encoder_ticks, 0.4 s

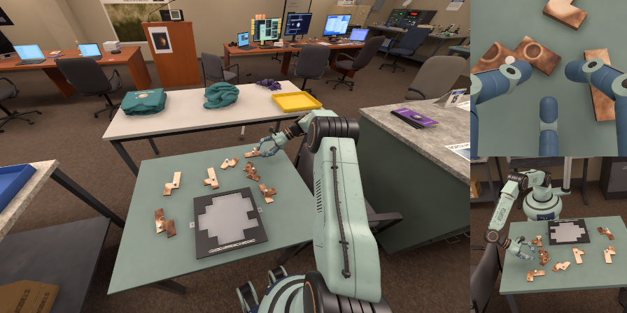R joints 34 54 62 50 86 -7, 553 -170 85, 14 76 -63, 74 -51 -44, 34, tips 0 -25 147, 21 13 147, -22 13 146. Torso joints 253. Base. Camera 49 180 663, 65 -26 -71, -37 -93 0
2430,2660,2755,2619,3028,1973,34,0,-25,147,21,13,147,-22,13,146,253,0,0,2048

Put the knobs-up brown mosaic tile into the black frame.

2366,2586,2797,2455,2973,1830,34,0,-25,147,21,13,147,-22,13,146,253,0,0,2048
